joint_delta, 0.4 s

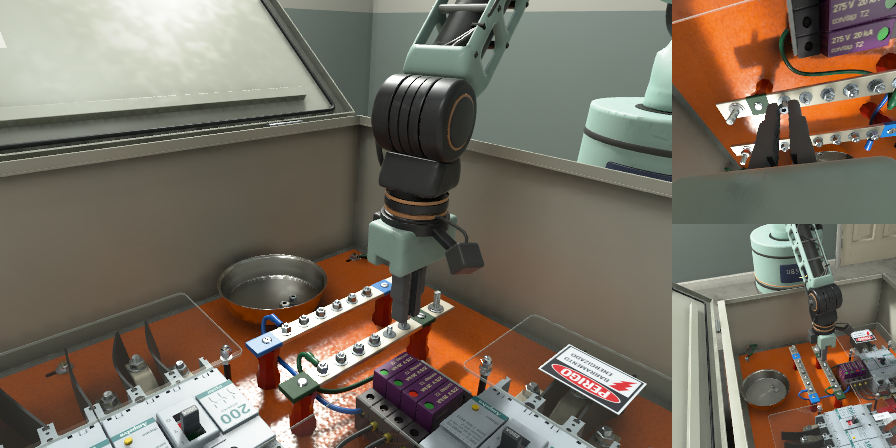R joints 16 68 18 72 -25 44 -80, 693 -59 699, 0 0 -100, 100 0 0, 9. Torso joints 92. Camera 1042 218 1005, -61 -69 -39, -76 65 2

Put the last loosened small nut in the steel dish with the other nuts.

R522508541497448514328497
